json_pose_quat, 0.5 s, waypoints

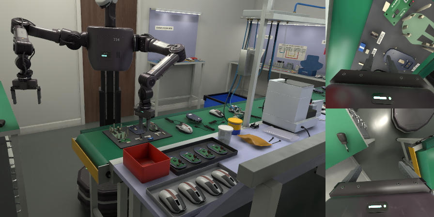R 373 -456 192, 0 0 -100, 0 100 0, 110. L 470 172 55, 0 0 -100, -73 -68 0, 37. Base. Camera 1830 -71 642, -92 23 -32, 23 97 6
{"right": {"position": [0.373, -0.456, 0.192], "rotation": [0.001, 0.000, -1.000, -0.001], "gripper": 0.110}, "left": {"position": [0.470, 0.172, 0.055], "rotation": [0.001, 0.917, -0.399, -0.002], "gripper": 0.037}, "base": [0.000, 0.000, 0.000]}

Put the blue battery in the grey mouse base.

{"right": {"rotation": [0.000, 0.000, -1.000, 0.000]}, "left": {"position": [0.516, 0.196, 0.052], "rotation": [-0.002, 0.997, 0.077, -0.002]}}
